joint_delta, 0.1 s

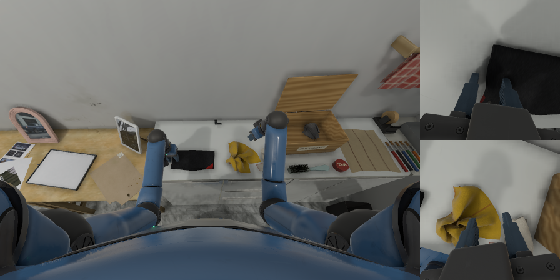R joints 4 11 112 7 -103 -32, 544 -223 163, 33 9 -94, 49 -87 9, 40. L joints 3 8 90 7 -98 -1, 485 206 16, 1 -13 -99, 1 -99 13, 36. Torso joints 717. Base. Head 0 58. Camera 99 0 832, 53 0 -85, 0 -100 0

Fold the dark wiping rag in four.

L500498499500504499496 B500500500
